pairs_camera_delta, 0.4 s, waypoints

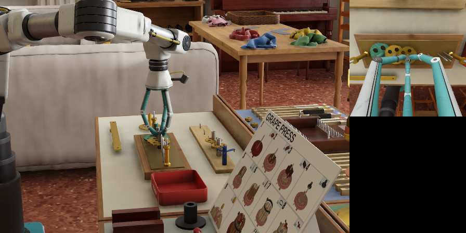R -47 51 1851, 1 97 26, -36 25 -90, 10, tips 0 -11 199, 9 6 199, -10 6 199. Camera 616, -2 -97 -26

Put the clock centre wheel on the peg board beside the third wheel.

position x=+0 y=-18 z=-5 grip=-10 thumb thumb_x=+0 thumb_y=+5 thumb_z=-1 index index_x=-6 index_y=-4 index_z=-2 middle middle_x=+5 middle_y=-3 middle_z=-2
